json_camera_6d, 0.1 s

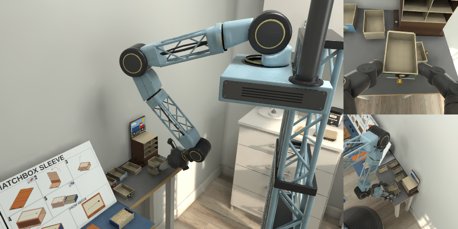R -43 250 1433, -59 35 73, 64 -34 68, 50, tips 0 -39 176, 30 102 173, 0 35 178, -30 102 173. Camera 1653, 1 -92 -40
{"arm": {"position": [-0.043, 0.250, 1.433], "rotation": [-0.487, -0.873, 0.021, 0.643, -0.342, 0.685], "gripper": 0.050, "thumb": [0.000, -0.039, 0.176], "index": [0.030, 0.102, 0.173], "middle": [0.000, 0.035, 0.178], "ring": [-0.030, 0.102, 0.173]}}

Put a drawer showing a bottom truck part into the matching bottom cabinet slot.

{"arm": {"position": [-0.021, 0.230, 1.473], "rotation": [-0.496, -0.868, 0.004, 0.623, -0.353, 0.698], "gripper": 0.036, "thumb": [0.000, -0.034, 0.175], "index": [0.030, 0.100, 0.174], "middle": [0.000, 0.028, 0.176], "ring": [-0.030, 0.100, 0.174]}}
